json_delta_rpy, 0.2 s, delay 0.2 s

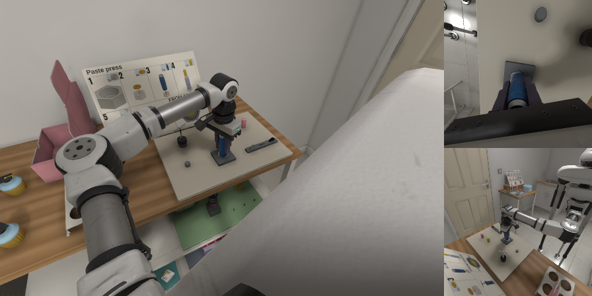R 605 -423 926, 0 0 -100, 100 9 0, 29. Camera 230 -57 1411, 53 -51 -68, -69 -72 0

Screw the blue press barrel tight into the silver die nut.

{"arm": {"position": {"x": -0.3, "y": 0.3, "z": -0.5}, "rotation": {"roll": -0.1, "pitch": -0.1, "yaw": 17.4}, "grip": 0.36}}
